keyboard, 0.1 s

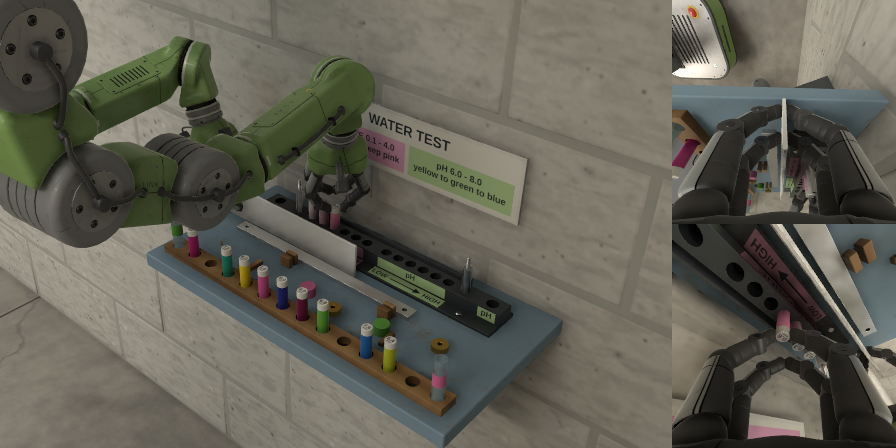R 1 695 1166, -4 93 35, -99 0 -11, 10, tips 19 -14 146, 18 12 146, -18 7 144, -18 -5 144. L -174 745 1232, 28 93 -25, 66 0 75, 0, tips 18 6 146, 18 -7 146, -18 -7 146, -18 6 146. Base. Camera 770, 0 54 84, 100 -1 0

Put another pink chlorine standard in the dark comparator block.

R> thumb 0 -1 1 index 0 2 0 middle 0 2 0 ring 0 -2 0
